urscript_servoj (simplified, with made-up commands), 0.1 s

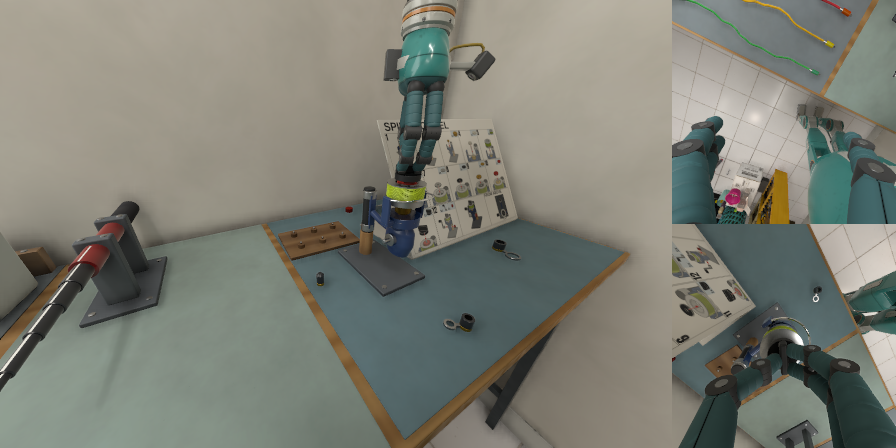R joints 98 105 -91 122 108 -80 -97, 328 -380 213, -3 6 -100, -66 75 7, 3, tips 0 -10 145, 12 10 146, -12 10 146. L joints 58 98 -17 125 -62 108 -33, 290 342 337, 1 0 -100, 10 -100 0, 126, tips 0 75 145, 12 -74 147, -12 -74 147. Torso joints 486. Base. Head -46 26. Camera 172 -66 272, 63 -65 -43, -72 -70 0
right: servoj([1.7113, 1.8279, -1.5914, 2.1340, 1.8811, -1.3892, -1.6882])
right: rq_move(249)
right: set_thumb([0.000, -0.010, 0.145])
right: set_index([0.012, 0.010, 0.146])
right: set_middle([-0.012, 0.010, 0.146])
left: servoj([1.0147, 1.7182, -0.3005, 2.1740, -1.0757, 1.8815, -0.5754])
left: rq_move(0)
left: set_thumb([0.000, 0.075, 0.145])
left: set_index([0.012, -0.074, 0.147])
left: set_middle([-0.012, -0.074, 0.147])
set_torso([0.486])
set_base([0.000, 0.000, 0.0000])
set_head([-0.8002, 0.4486])

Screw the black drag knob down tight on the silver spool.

right: servoj([1.6923, 1.8427, -1.5724, 2.1535, 1.8703, -1.3594, -1.2379])
right: rq_move(255)
right: set_thumb([0.000, 0.014, 0.131])
right: set_index([0.012, -0.009, 0.137])
right: set_middle([-0.012, -0.010, 0.137])
left: servoj([1.0126, 1.7202, -0.2995, 2.1721, -1.0762, 1.8804, -0.5790])
set_base([0.000, 0.000, 0.0001])
